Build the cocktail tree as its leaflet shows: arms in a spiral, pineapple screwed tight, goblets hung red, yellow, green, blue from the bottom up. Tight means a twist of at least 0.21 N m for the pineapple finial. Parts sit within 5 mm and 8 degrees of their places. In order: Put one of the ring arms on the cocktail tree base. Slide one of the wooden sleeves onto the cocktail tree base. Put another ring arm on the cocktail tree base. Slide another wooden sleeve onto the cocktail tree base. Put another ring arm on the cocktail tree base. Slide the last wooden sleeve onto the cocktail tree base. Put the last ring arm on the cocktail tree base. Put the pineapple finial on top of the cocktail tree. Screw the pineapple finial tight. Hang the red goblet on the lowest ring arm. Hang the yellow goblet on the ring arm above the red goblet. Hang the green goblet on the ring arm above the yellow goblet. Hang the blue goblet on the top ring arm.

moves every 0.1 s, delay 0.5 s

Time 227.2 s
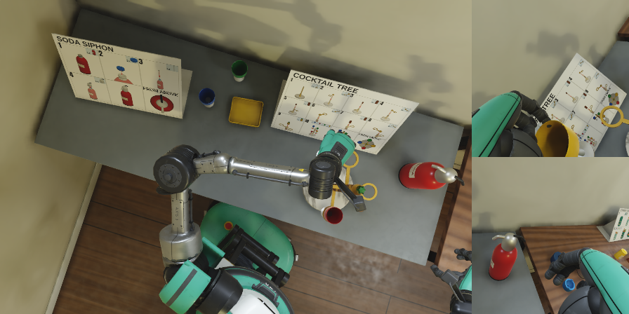C586 R638741199492598516589500546058t515511624i524583625m506584625r490540566l479539559e621727100 L570740268499600500436500423034t516487624i515420625m507455563r490457556l478458550e476715257

L535534474501490500500e538511480
L525541473501491499500e530512485
L518546472500492499500
L513547473500492499500
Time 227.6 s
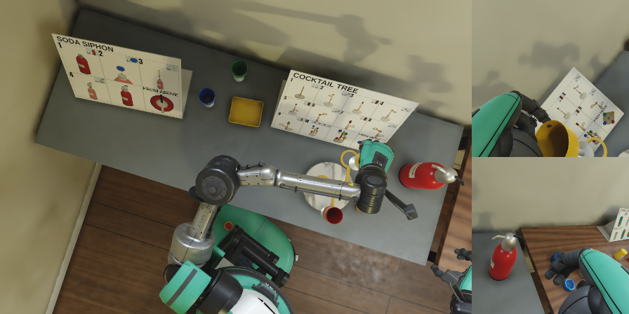C586 R638741199492598516589500546058t515511624i524583625m506584625r490540566l479539559e621727100 L593743262500600500448499414034t516487624i515420625m507455563r490457556l478458550e500713248

L511547474500493500500e521527494
L509540480500495500500e519532497
L507531486500497500500e514531499
L503517494e507518500
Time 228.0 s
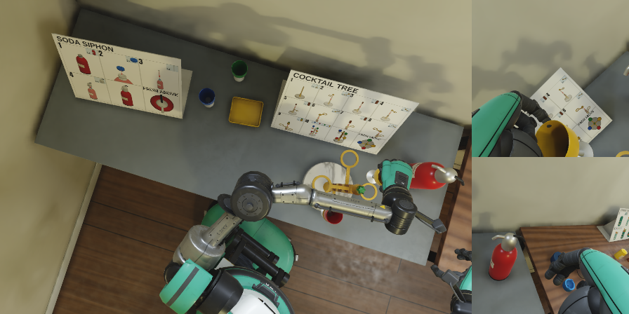C586 R638741199492598516589500546058t515511624i524583625m506584625r490540566l479539559e621727100 L607758251499600500460500408034t516487624i515420625m507455563r490457556l478458550e514718241

L500505498t500486498e502508501
Le500502501
hold
hold
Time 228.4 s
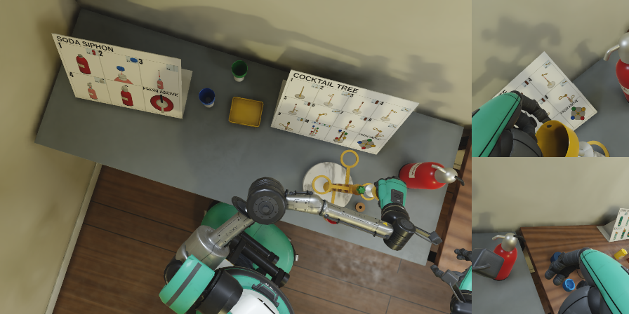C586 R638741199492598516589500546058t515511624i524583625m506584625r490540566l479539559e621727100 L612776242500600500469500405034t516487624i515420625m507455563r490457556l478458550e521730239

L501502503499500501500
L502504505
L501503504
L500500502500500501500
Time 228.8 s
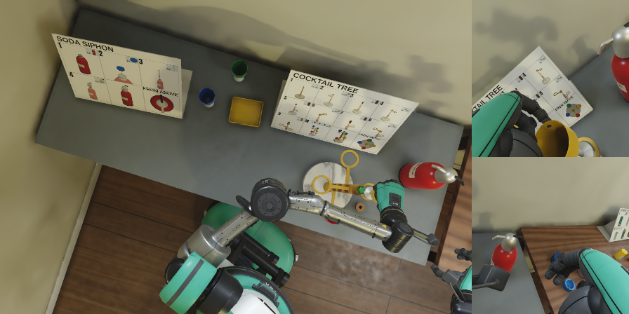C586 R638741199492598516589500546058t515511624i524583625m506584625r490540566l479539559e621727100 L612778241500600500469500405034t516487624i515420625m507455563r490457556l478458550e522732239

hold
hold
L500502498
L500505498501500500500
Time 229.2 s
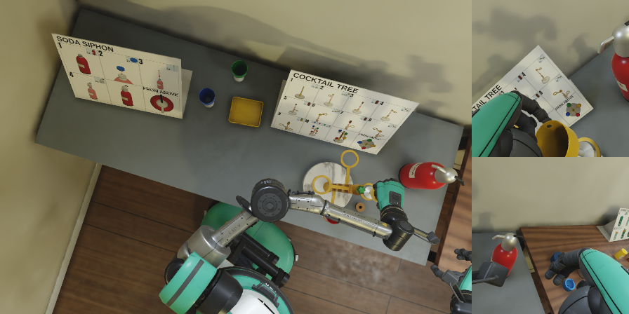C586 R638741199492598516589500546058t515511624i524583625m506584625r490540566l479539559e621727100 L612780242499600500469499405034t516487624i515420625m507455563r490457556l478458550e522733239

L500509499
L499513500
L499523500e499519505
L500531500
